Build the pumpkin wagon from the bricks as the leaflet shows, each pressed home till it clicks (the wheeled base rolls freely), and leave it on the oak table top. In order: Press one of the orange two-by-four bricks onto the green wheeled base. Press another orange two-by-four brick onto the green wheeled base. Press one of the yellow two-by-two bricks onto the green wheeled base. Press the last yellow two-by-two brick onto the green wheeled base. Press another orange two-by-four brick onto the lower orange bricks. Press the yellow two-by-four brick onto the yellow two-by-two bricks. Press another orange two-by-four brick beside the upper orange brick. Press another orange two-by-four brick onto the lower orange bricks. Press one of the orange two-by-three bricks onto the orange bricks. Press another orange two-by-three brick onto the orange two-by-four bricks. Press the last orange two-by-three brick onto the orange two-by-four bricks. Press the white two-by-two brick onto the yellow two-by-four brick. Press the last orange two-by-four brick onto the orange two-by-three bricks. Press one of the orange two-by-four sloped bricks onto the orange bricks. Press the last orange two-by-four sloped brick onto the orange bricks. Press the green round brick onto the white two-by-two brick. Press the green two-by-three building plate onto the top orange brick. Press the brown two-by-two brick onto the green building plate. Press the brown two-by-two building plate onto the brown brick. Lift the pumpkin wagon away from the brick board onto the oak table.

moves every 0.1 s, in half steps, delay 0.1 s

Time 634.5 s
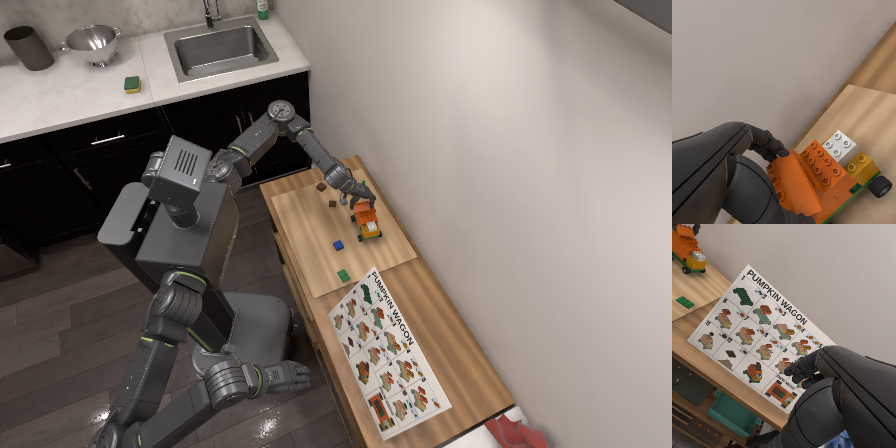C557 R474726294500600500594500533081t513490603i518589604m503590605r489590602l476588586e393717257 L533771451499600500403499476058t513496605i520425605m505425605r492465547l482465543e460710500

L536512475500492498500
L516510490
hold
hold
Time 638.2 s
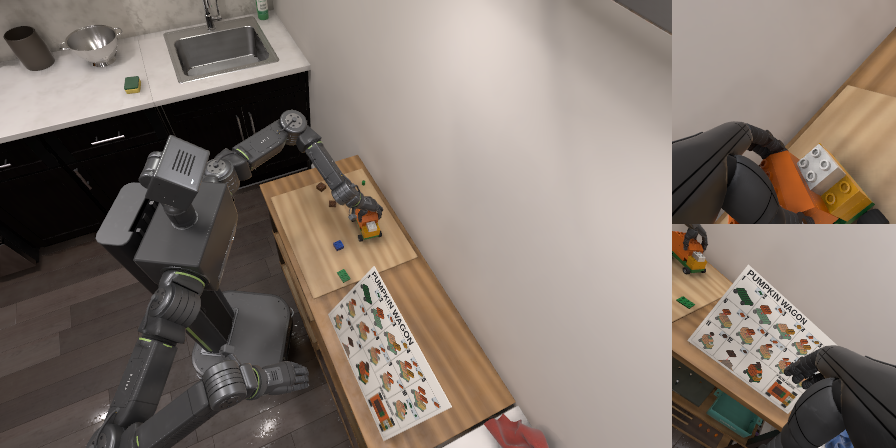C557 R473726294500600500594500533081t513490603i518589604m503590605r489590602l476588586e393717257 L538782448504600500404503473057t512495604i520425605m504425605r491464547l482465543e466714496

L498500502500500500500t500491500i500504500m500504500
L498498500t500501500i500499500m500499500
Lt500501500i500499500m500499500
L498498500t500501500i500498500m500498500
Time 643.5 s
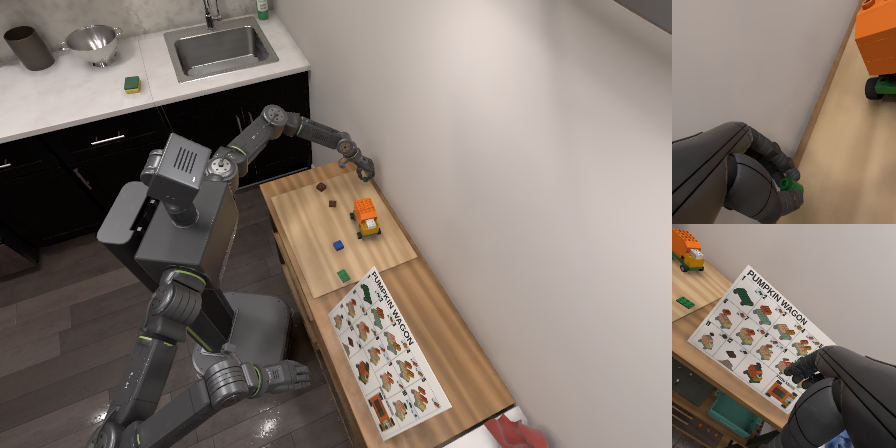C557 R474726294500600500594500533081t513490603i518589604m503590605r489590602l476588586e393716257 L537790504502600499402502520007t513472604i520454605m505451605r492466551l483467546e445717508

L504420388496502508500
L504426382496502510500
L506434378496504510500t500490497m500506497r500499498l500499498
L505446374496504512500
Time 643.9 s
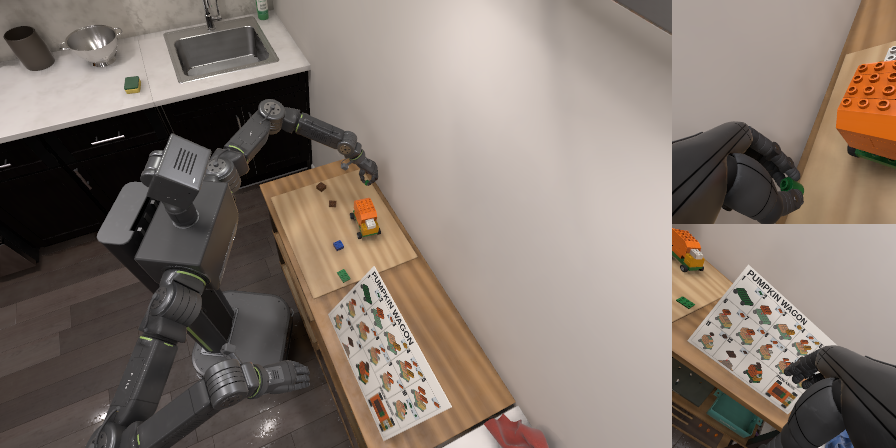C557 R474726294500600500594500533081t513490603i518589604m503590605r489590602l476588586e393716257 L538777486497600497402498521008t513473604i520454605m505451605r492467550l482467545e447712508

L505462370496504512500e549476473
L505478366496502512500e559478467
L505488364496502512500r500499499l500499499e569476457
L505496366496502510500
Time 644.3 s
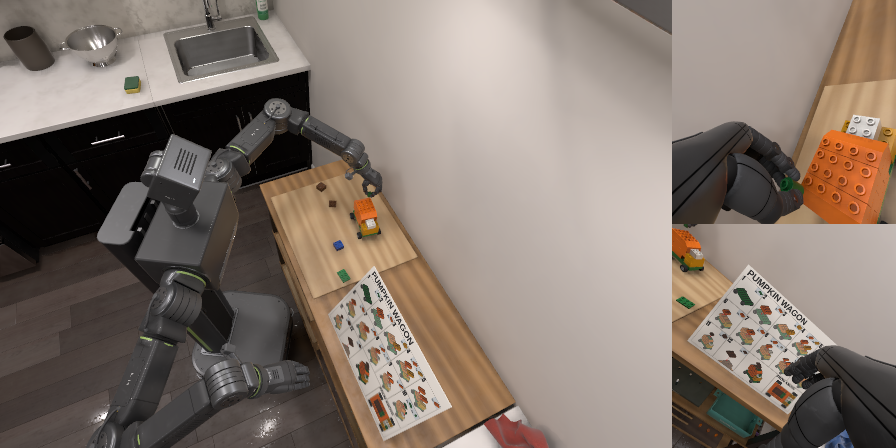C557 R474726294500600500594500533081t513490603i518589604m503590605r489590602l476588586e393717257 L539771464490599496403491523008t513473604i520454605m505451605r492466548l482466543e456709503

L503506372496504510500
L502518400496504508500
L501534438
L499536474
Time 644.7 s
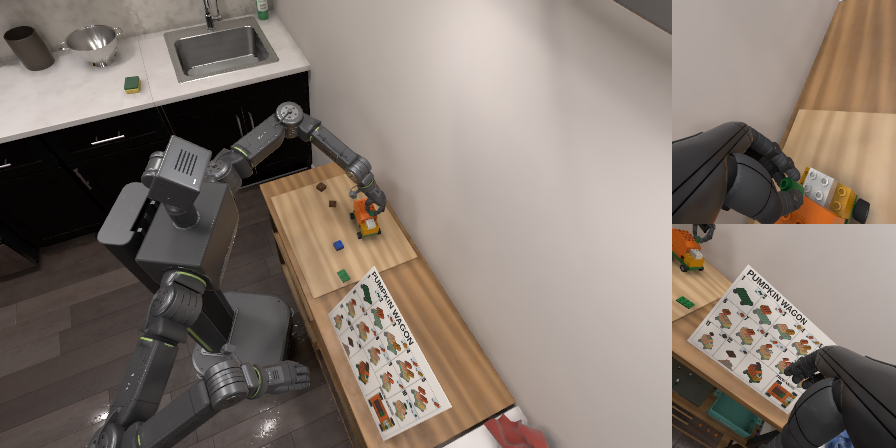C557 R474726294500600500594500533081t513490603i518589604m503590605r489590602l476588586e393717257 L539772443484599494404486525008t513473604i520454605m505451605r492465547l482465542e466708495

L498524494
hold
hold
hold
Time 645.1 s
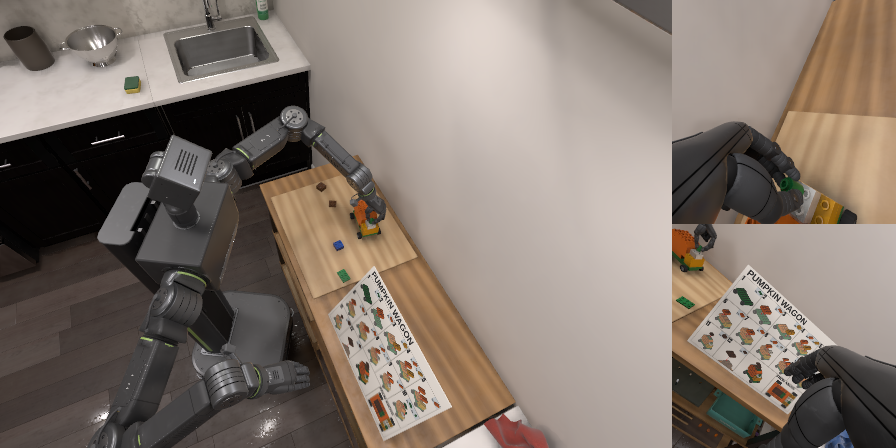C557 R474726294500600500594500533081t513490603i518589604m503590605r489590602l476588586e393717257 L540776442484598494404486525008t513473604i520454605m505451605r492465547l482465542e467709495

L496504498496498498500
L494508496494498498500
L494510498
L494510500498500498500
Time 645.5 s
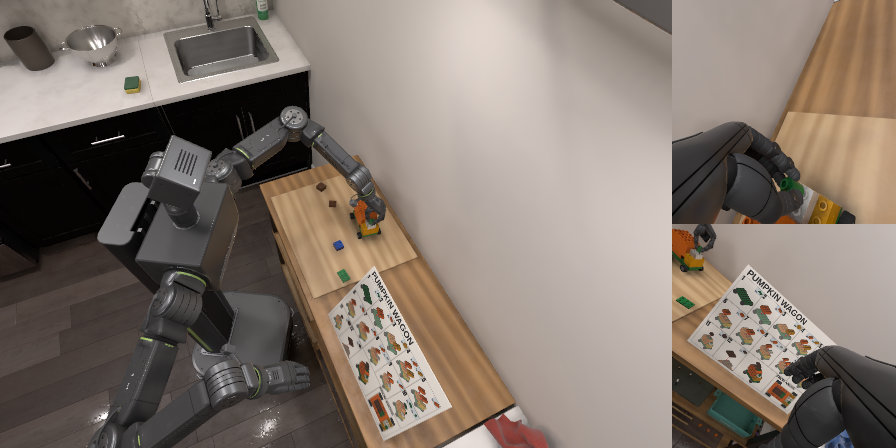C557 R474726294500600500594500533081t513490603i518589604m503590605r489590602l476588586e393717257 L539777441485598492404487525008t513473604i520454605m505451605r492465547l482465542e466710495

L492508500502500492500
L486504498504500486500
L486502496507500474500
L488500496509500466500e478504518
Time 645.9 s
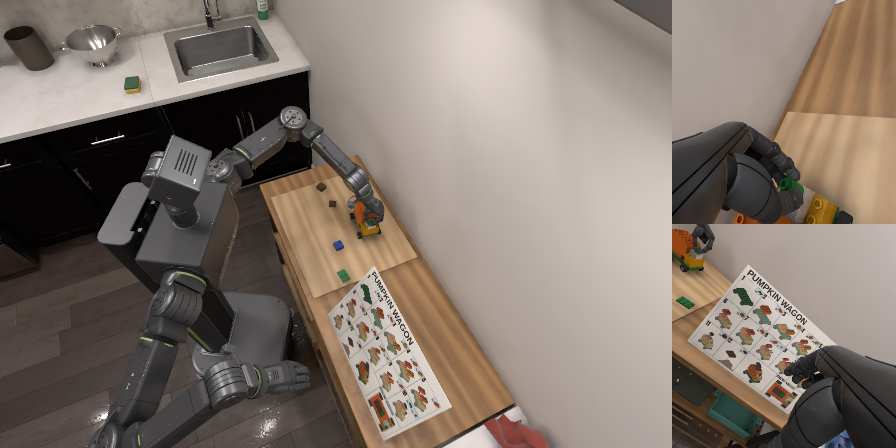C557 R474726294500600500594500533081t513490603i518589604m503590605r489590602l476588586e393717257 L538778441490599493403492524007t513473604i520454605m505451605r492465547l482465542e464710497

L490500498507500472500e484502512
hold
hold
hold
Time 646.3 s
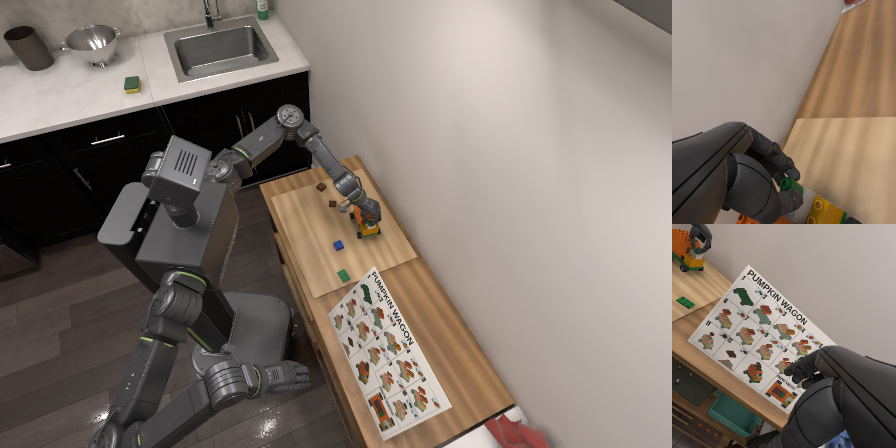C557 R474726294500600500594500533081t513490603i518589604m503590605r489590602l476588586e393717257 L537778441504600497403505524008t513473604i520454605m505451605r492465547l482465542e462711498

hold
hold
hold
hold
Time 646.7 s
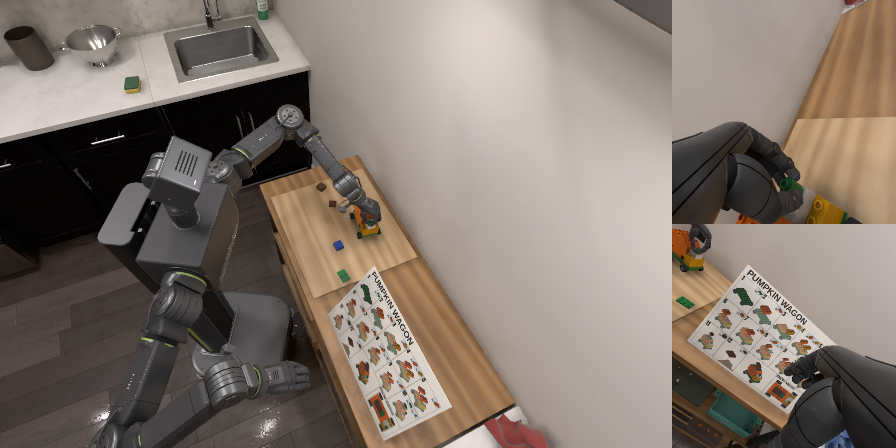C557 R474726294500600500594500533081t513490603i518589604m503590605r489590602l476588586e393717257 L537778441504600497403505524008t513473604i520454605m505451605r492465547l482465542e462711498

L498500502
hold
hold
hold
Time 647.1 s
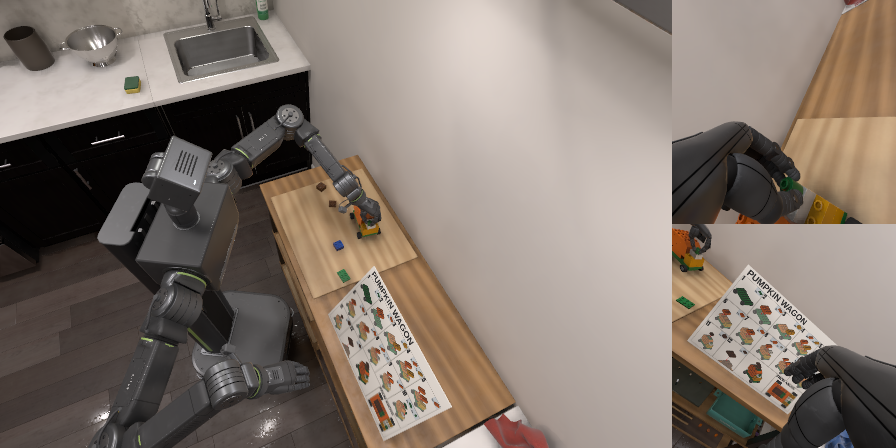C557 R474726294500600500594500533081t513490603i518589604m503590605r489590602l476588586e393717257 L537778441504600497403505524008t513473604i520454605m505451605r492465547l482465542e462711498

hold
Lt501488496i498506497m500507497r499499500
L498502500t501485495i498508497m500508496
L498504500t501484495
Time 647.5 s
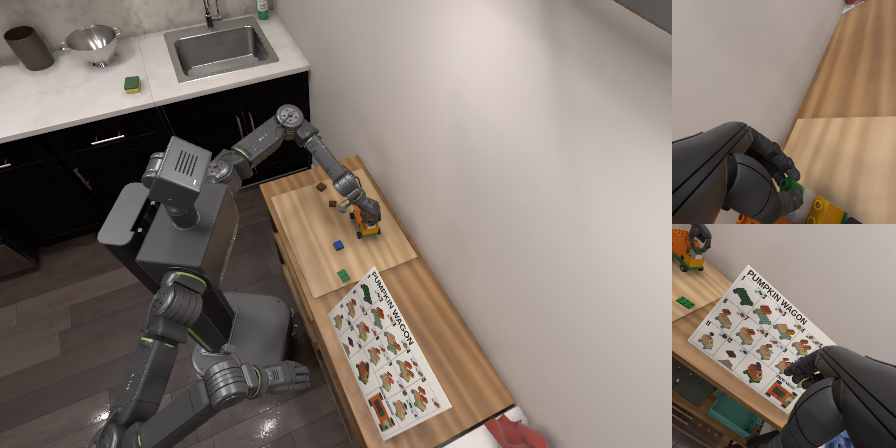C557 R474726294500600500594500533081t513490603i518589604m503590605r489590602l476588586e393717257 L537778441504600497403505524007t513473604i520454605m505451605r491464547l482465542e462711498

hold
hold
L498504502
hold
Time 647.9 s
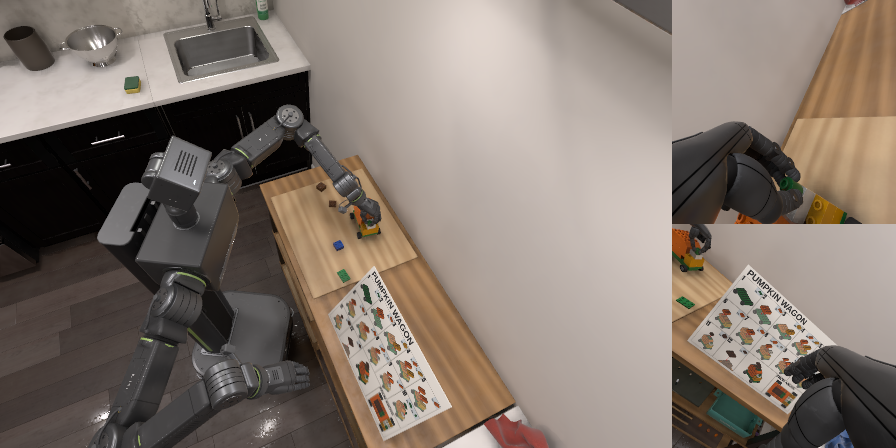C557 R474726294500600500594500533081t513490603i518589604m503590605r489590602l476588586e393717257 L537779441504600497403505524007t513472604i520455605m505451605r491464547l482465542e462711498

hold
L498504502
hold
L498506500
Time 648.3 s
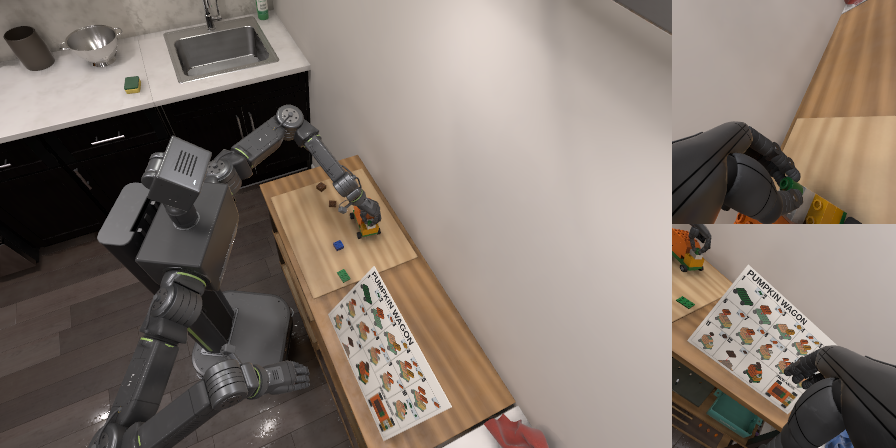C557 R474726294500600500594500533081t513490603i518589604m503590605r489590602l476588586e393717257 L537779441504600497403505524007t512472604i520455605m505451605r491464547l482465542e462711498

L498504500
hold
hold
hold
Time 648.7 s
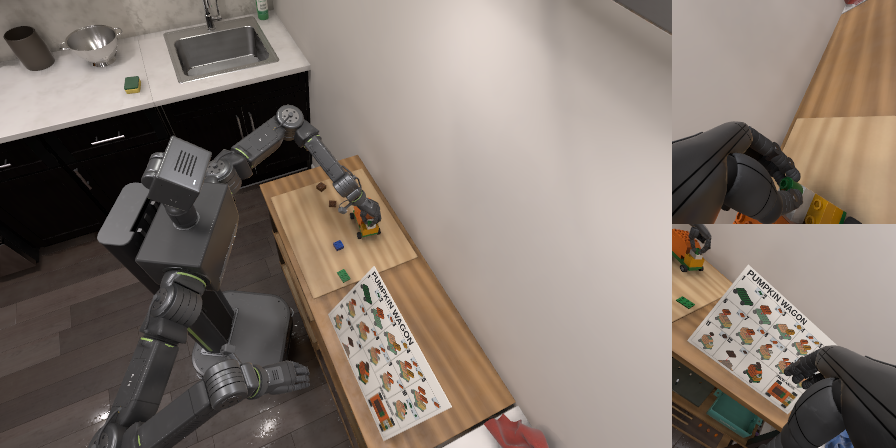C557 R474726294500600500594500533081t513490603i518589604m503590605r489590602l476588586e393717257 L537779441504600496403505524007t512472604i520455605m505451605r491464547l482465542e463711498

L498504502
L498506502
hold
Lt502484494
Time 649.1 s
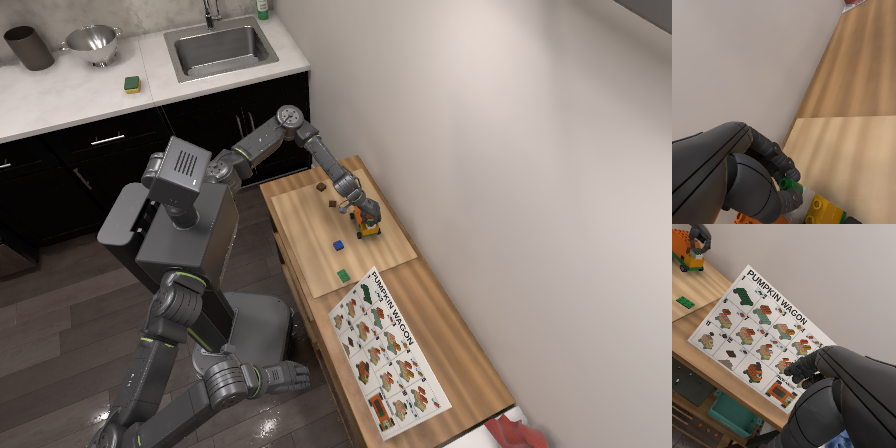C557 R474726294500600500594500533081t513490603i518589604m503590605r489590602l476588586e393717257 L537779441504600496403505524007t512472604i520455605m505451605r491464547l482465542e463711498

hold
hold
hold
L498502500t501492498i499504499m500505499
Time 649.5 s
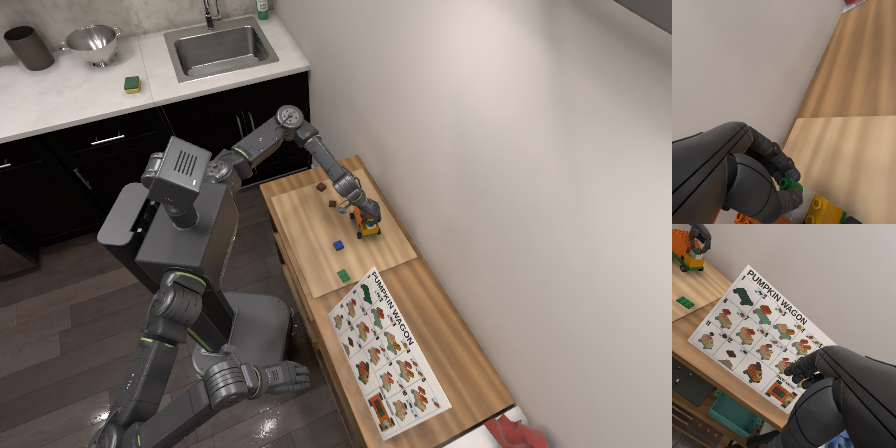C557 R474726294500600500594500533081t513490603i518589604m503590605r489590602l476588586e393717257 L537779441504600496403505524007t513472604i520455605m505450605r491464547l482465542e463711498

L498498500t500500501i500501500m500501500
Lt500501500i500499500m500499500
L498496500t500501500i500498500m500498500
L496486500t500502499i500497499m500498499
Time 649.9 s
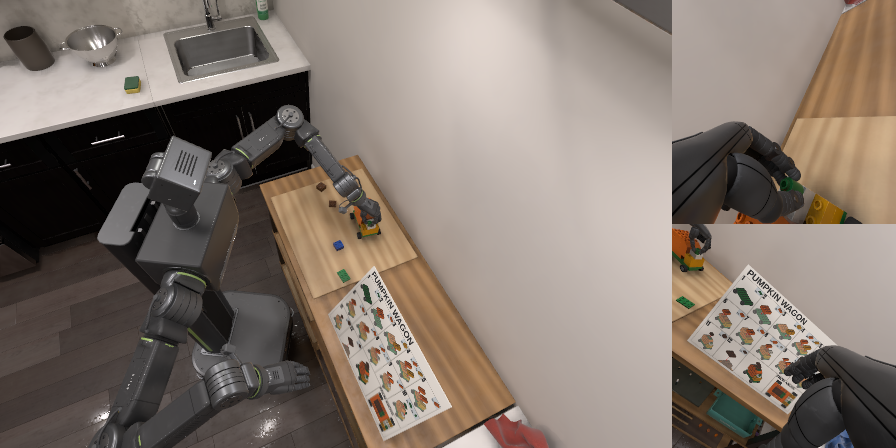C557 R474726294500600500594500533081t513490603i518589604m503590605r489590602l476588586e393717257 L537779441504600497403505524010t512474604i521453606m505449605r491464547l482465542e463711498

L498472500t500502500i500497500m500497500
L498462502t500505500i500491500m500495500r500502502l500501503
L498462502t500504500r501502503
L498472500t500502500i499494500r500501506l501502505e496482502
